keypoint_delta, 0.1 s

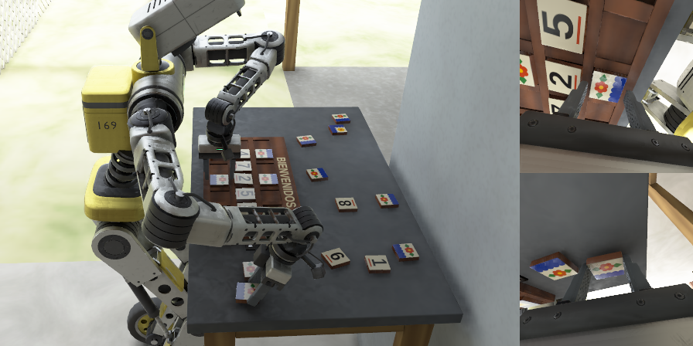R 22 894 895, -45 89 1, -2 0 -100, 50. L -79 876 1322, -1 99 12, -100 0 -8, 58. Base. Camera 1740, 2 55 84, 100 -4 0

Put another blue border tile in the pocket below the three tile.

R497475517500499490501499508 L518482505498501491496501505 B500500500
